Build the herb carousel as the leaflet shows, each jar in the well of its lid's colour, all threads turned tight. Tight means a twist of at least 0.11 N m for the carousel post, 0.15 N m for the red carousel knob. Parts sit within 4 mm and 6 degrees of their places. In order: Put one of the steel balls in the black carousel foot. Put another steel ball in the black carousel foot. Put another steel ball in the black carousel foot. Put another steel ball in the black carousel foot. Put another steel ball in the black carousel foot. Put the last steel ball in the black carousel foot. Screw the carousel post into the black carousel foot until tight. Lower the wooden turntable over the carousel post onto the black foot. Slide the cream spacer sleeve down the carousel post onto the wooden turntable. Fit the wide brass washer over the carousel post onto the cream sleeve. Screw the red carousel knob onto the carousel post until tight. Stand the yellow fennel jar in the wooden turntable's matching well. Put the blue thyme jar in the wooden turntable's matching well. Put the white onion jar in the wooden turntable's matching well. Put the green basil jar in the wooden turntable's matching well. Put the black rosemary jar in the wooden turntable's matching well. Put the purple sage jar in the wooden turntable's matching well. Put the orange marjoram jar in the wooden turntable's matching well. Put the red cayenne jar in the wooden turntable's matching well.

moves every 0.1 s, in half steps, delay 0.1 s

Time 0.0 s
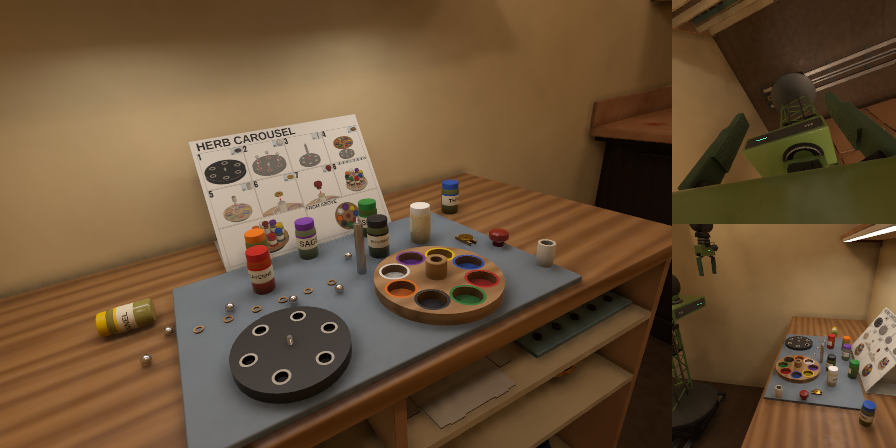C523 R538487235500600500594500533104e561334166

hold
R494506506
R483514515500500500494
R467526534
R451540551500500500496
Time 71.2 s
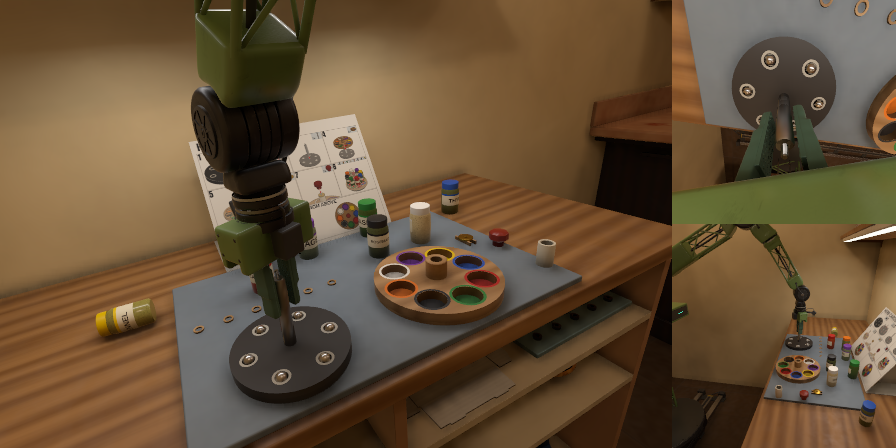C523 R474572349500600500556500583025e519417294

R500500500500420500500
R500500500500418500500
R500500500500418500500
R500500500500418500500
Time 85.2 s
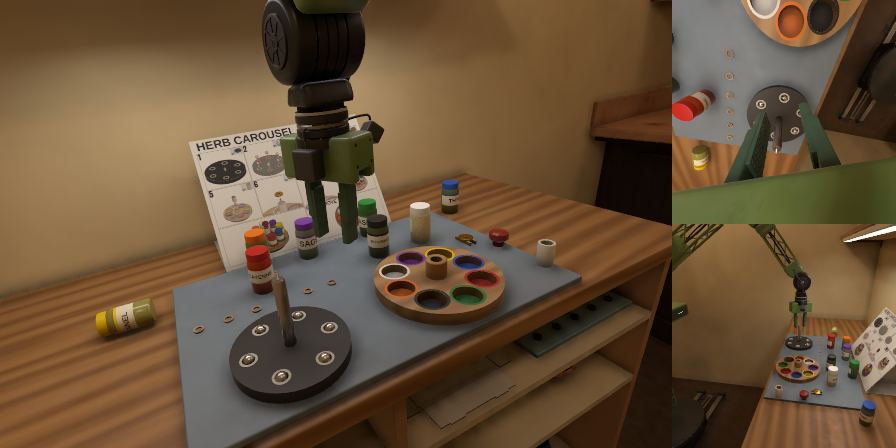C523 R498555363500600500587500450040e540406299

R583540548500444500500
R581540549500444500504
R583540548502444499500
R581540549502444499503
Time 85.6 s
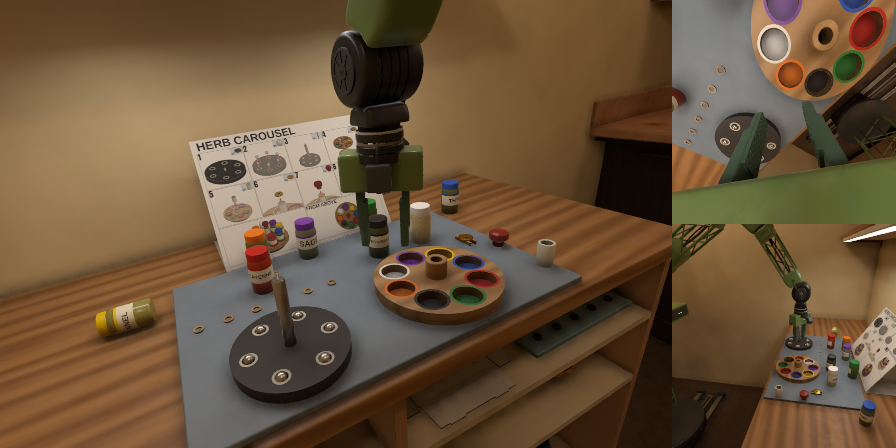C523 R514563372500600500599500485048e547410307

R577536542500448500500
R568534539500456500500
R548522529502468499500
R529512517502480499500
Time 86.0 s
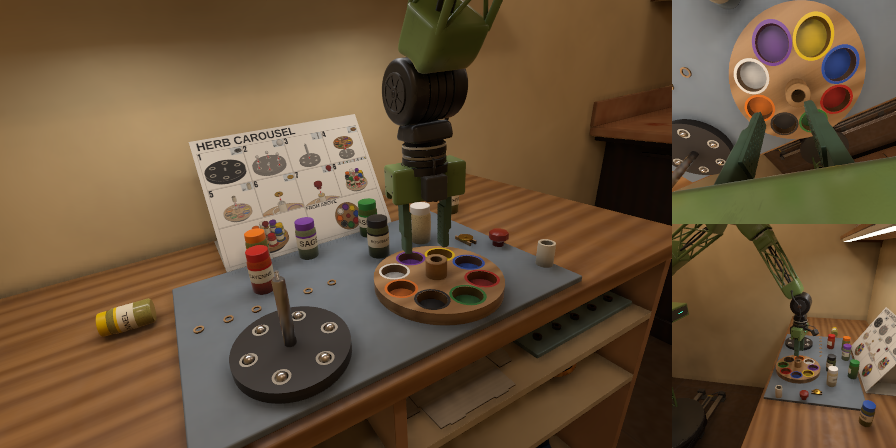C523 R530571382500600500597500523051e557416316

R512506509500490500500
R504504502
hold
hold
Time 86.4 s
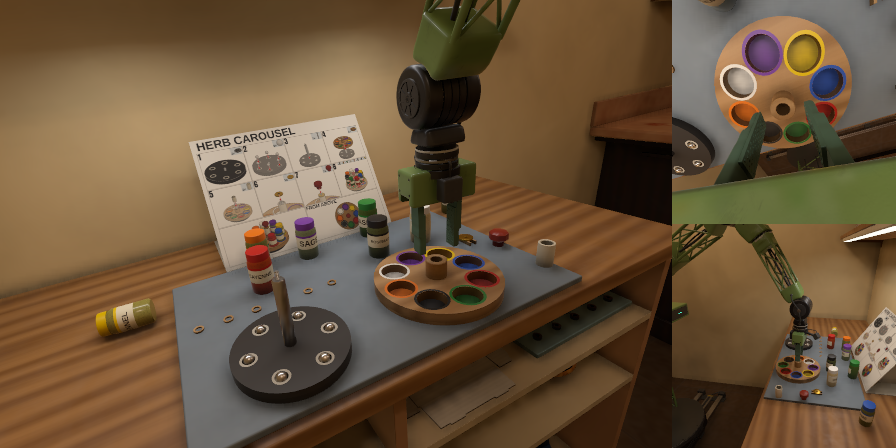C523 R534573385500600500595500532051e559418318

R499508498
R501518497
R500534496
R500544496
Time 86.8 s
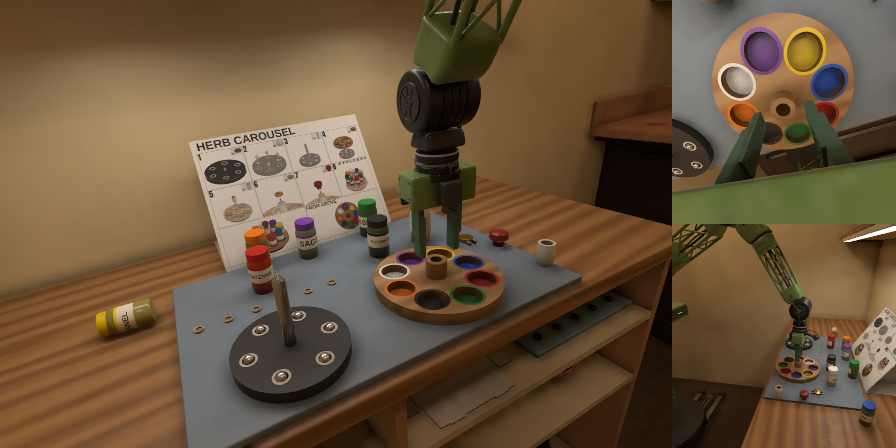C523 R534574384500600500595500532051e559419318

R498540497
R499526498
R500510500
hold
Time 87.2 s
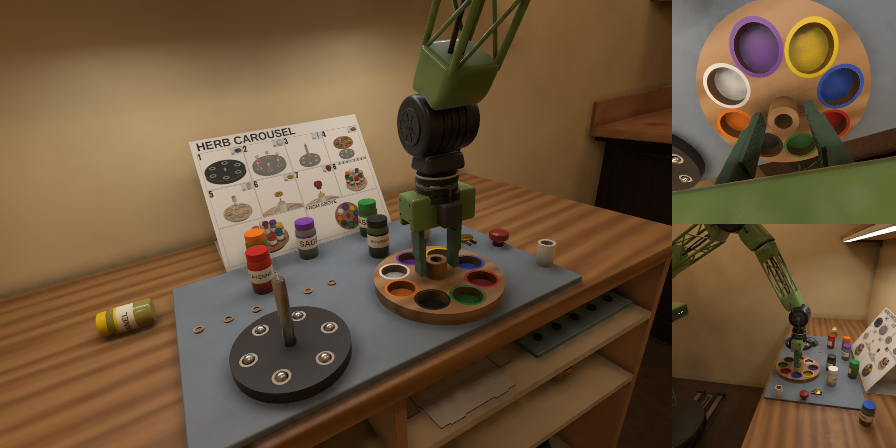C523 R534582383500600500595500532051e557425321

R500500500
hold
R500500500500500500460
R500500500500500500460
R500500500500500500460
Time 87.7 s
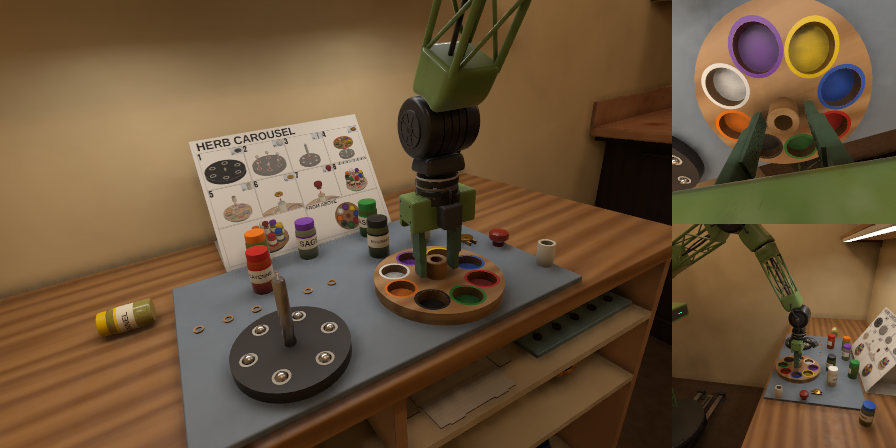C523 R534583383500600500595500532047e557425321

R500500500500500500464
hold
hold
R500498500
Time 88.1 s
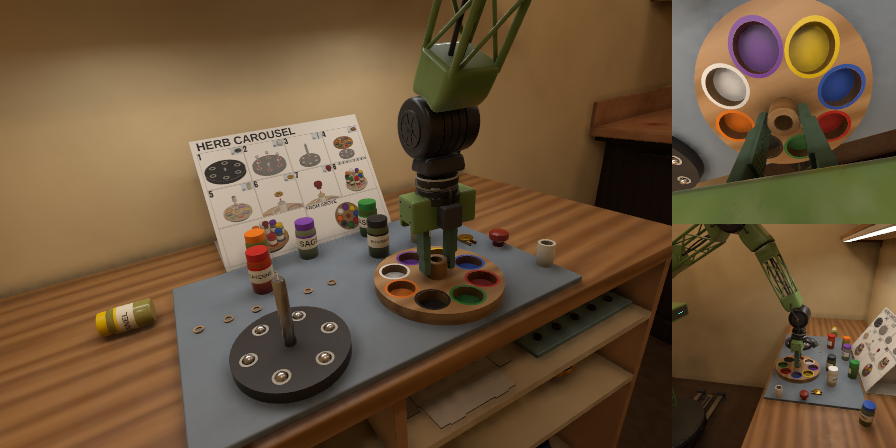C523 R534583383500600500595500532035e557425321

R500484500
R500464500
R495434496
R489410493
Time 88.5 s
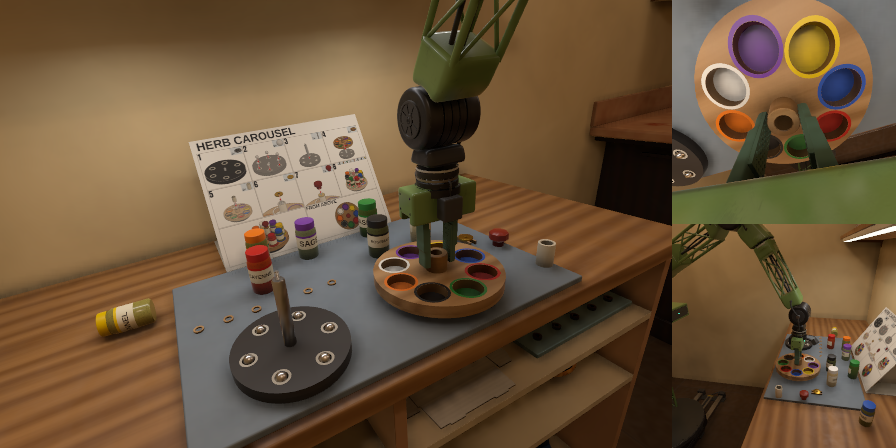C523 R533576383500600500595500532035e558420318

R477400488
R465402481
R450414472
R436426464
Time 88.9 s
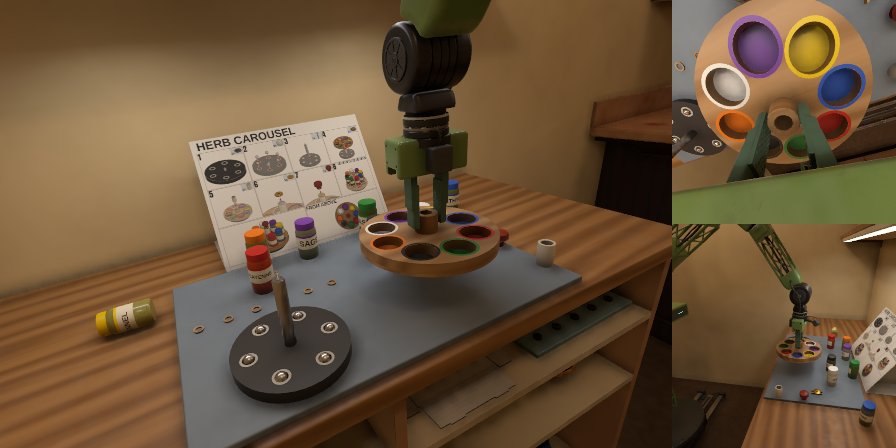C523 R526555379500600500595500532035e556406308

R425442457
R417458452
R412472450
R409480450
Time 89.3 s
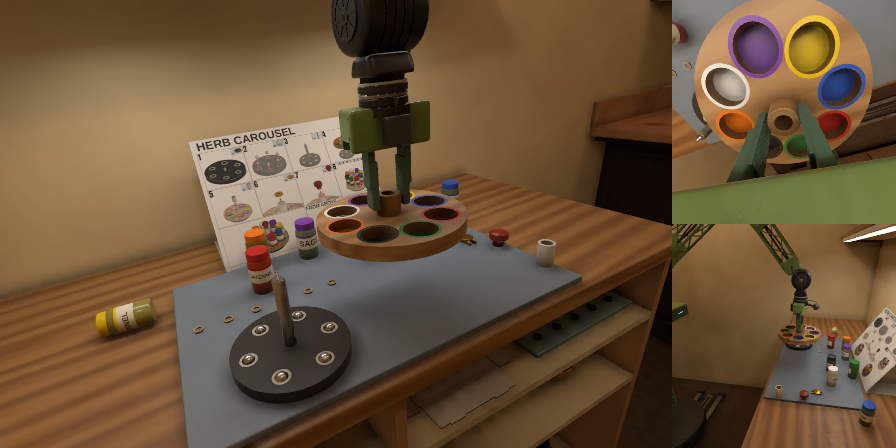C523 R511546370500600500595500532035e550400300

R408488448
R410490447
R410490447
R411492449
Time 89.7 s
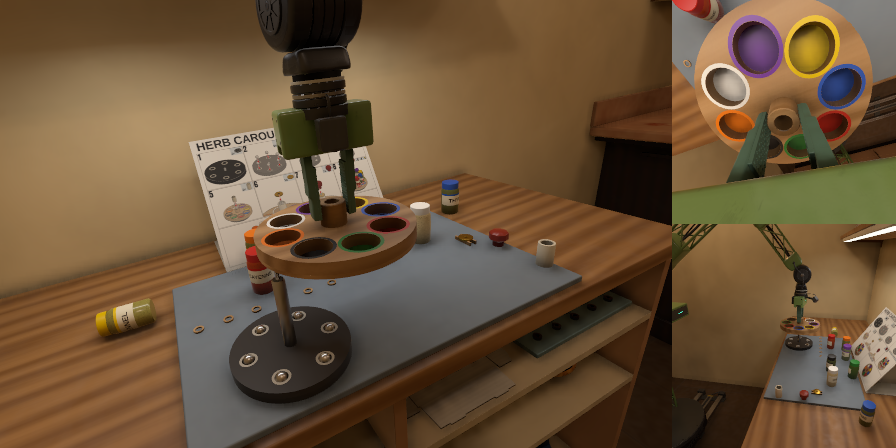C523 R491544359500600500595500532035e538399292

R418496454
R432504461
R458516476
R482524490
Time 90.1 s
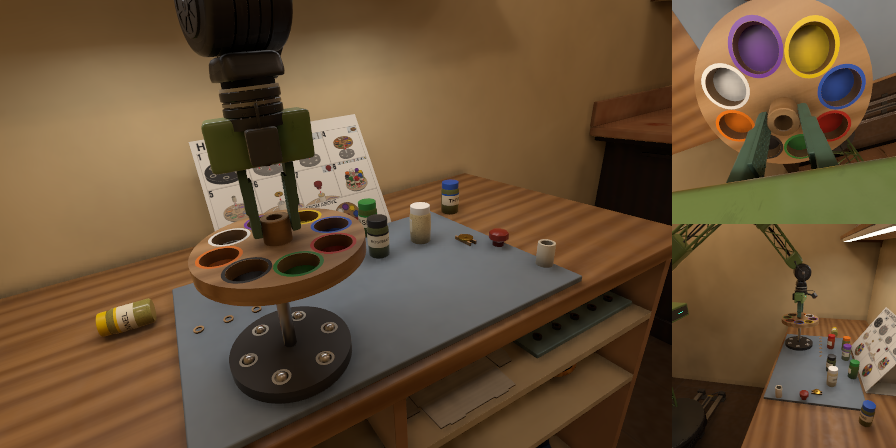C523 R475545349500600500595500532035e526400285

R496516498
hold
R500496500
hold
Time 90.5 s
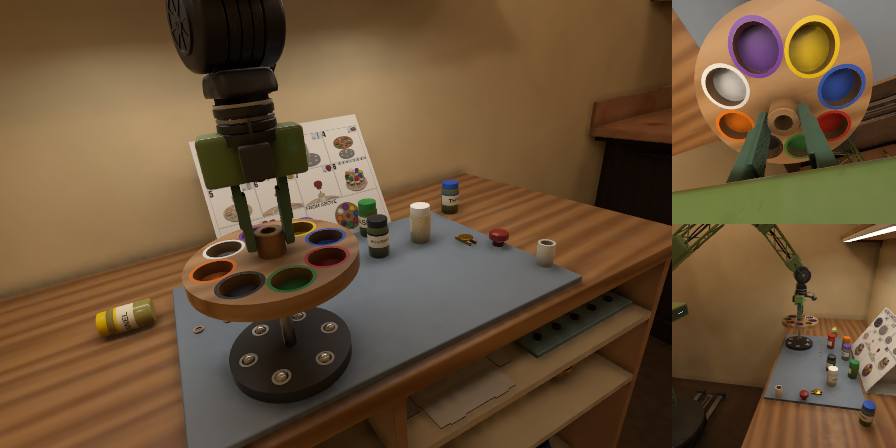C523 R474547349500600500595500532035e525402286

hold
R501500497
R501504497
R499506498
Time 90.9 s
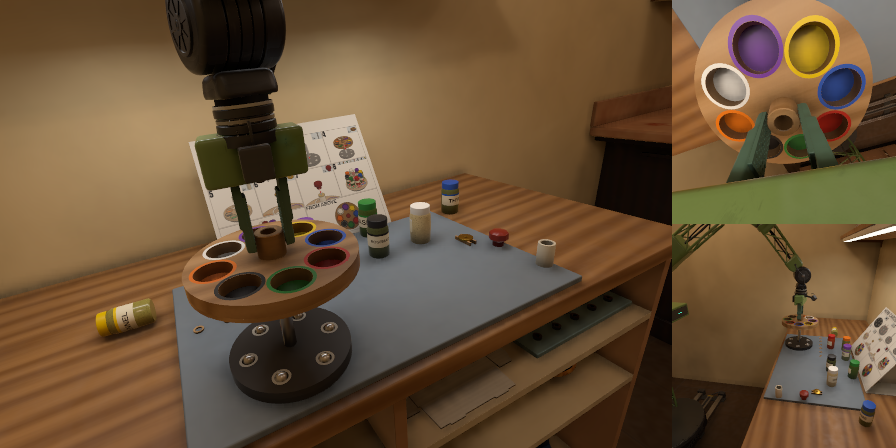C523 R474548349500600500595500532035e525402286

R500506500
R500506500
R500508500
R500508500
